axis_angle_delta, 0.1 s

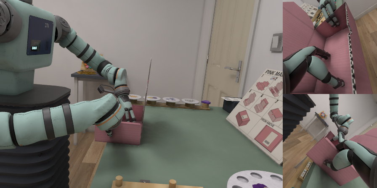R 394 -160 836, 2 40 -92, 3 92 40, 5, tips 13 34 102, 17 52 104, 5 53 102. L 427 -7 814, 2 -1 -100, -56 83 -2, 78, tips 14 4 103, 18 -86 105, 3 -86 105. Base. Camera 480 -812 1117, 1 98 -21, 100 1 8

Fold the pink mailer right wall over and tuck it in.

right position: 0.1 0.3 0.0; rotation: 0.96 -0.23 0.18 0.6; gripper: 0.0; thumb: 0.2 2.4 -1.3; index: 0.0 -1.3 -0.5; middle: -0.1 -0.8 -0.5
left position: -0.2 0.2 -0.9; rotation: 0.57 0.76 -0.32 1.2; gripper: 6.2; thumb: -0.3 -0.2 0.0; index: 0.0 -0.1 0.0; middle: 0.1 0.8 0.1
base: 0.0 0.0 0.0
